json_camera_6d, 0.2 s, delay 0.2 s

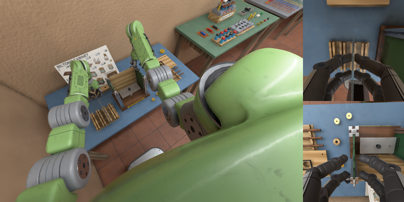R -84 -243 835, 0 47 88, -82 51 -27, 19, tips 18 -18 147, 18 18 146, -18 17 147, -18 -17 147. L -382 -37 819, -7 51 85, 82 -46 35, 0, tips 18 5 145, 18 -8 146, -18 -8 145, -18 6 145. Base. Camera 1663, 0 -47 -88
{"right": {"position": [-0.084, -0.243, 0.835], "rotation": [0.575, 0.720, -0.389, -0.818, 0.507, -0.271], "gripper": 0.019, "thumb": [0.018, -0.018, 0.147], "index": [0.018, 0.018, 0.146], "middle": [-0.018, 0.017, 0.147], "ring": [-0.018, -0.017, 0.147]}, "left": {"position": [-0.382, -0.037, 0.819], "rotation": [-0.572, -0.724, 0.386, 0.817, -0.460, 0.348], "gripper": 0.000, "thumb": [0.018, 0.005, 0.145], "index": [0.018, -0.008, 0.146], "middle": [-0.018, -0.008, 0.145], "ring": [-0.018, 0.006, 0.145]}, "base": [0.000, 0.000, 0.000]}

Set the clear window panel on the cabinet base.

{"right": {"position": [-0.084, -0.243, 0.835], "rotation": [0.575, 0.720, -0.389, -0.818, 0.508, -0.270], "gripper": 0.019, "thumb": [0.018, -0.018, 0.147], "index": [0.018, 0.018, 0.146], "middle": [-0.018, 0.018, 0.146], "ring": [-0.018, -0.017, 0.147]}, "left": {"position": [-0.380, -0.037, 0.816], "rotation": [-0.573, -0.723, 0.387, 0.817, -0.461, 0.348], "gripper": 0.000, "thumb": [0.018, -0.028, 0.119], "index": [0.018, 0.039, 0.105], "middle": [-0.018, 0.038, 0.105], "ring": [-0.018, -0.039, 0.106]}, "base": [0.000, 0.000, 0.000]}
